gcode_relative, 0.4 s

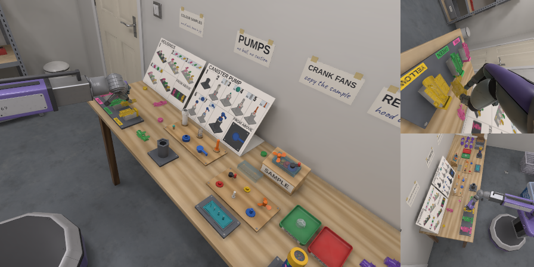R 710 -164 98, 55 -16 -82, 32 95 3, 0, tips 15 37 122, 16 63 122, 7 33 73, -8 29 67, -17 30 59. Base. Camera -6 -951 745, 69 35 -63, 52 -85 10

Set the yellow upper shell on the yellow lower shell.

G91 G1 X2.2 Y-0.8 Z-1.9 A0.1 B0.1 C0.0 S0.0
M100 (base) 0.9 -0.3 0.0
